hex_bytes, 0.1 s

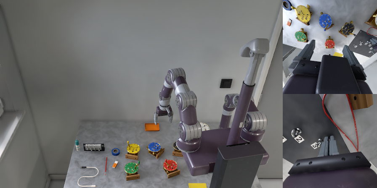R 601 1620 1520, -1 100 6, 35 -5 93, 7. L 162 1309 1478, 0 100 0, 98 0 20, 94. Base. Camera 1645, 1 59 81, 100 -1 0

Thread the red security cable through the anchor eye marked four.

88C7F480C7F580C7E3FFF800800800800800800000800800800
